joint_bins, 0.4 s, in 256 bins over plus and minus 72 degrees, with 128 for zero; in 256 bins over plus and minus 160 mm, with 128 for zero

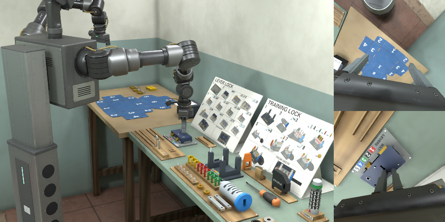R joints 97 34 -131 90 -53 5 -156, 543 -329 849, 0 0 -100, 85 52 0, 15. L joints 130 28 -127 89 -75 35 145, 561 292 1159, 0 0 -100, 0 100 0, 110. Torso joints 768. Base. Camera -1047 -1542 1609, 73 61 -31, 64 -77 0

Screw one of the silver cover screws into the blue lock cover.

121 132 144 126 117 123 204 0 128 128 128 128 128 128 128 255 128 128 128 128
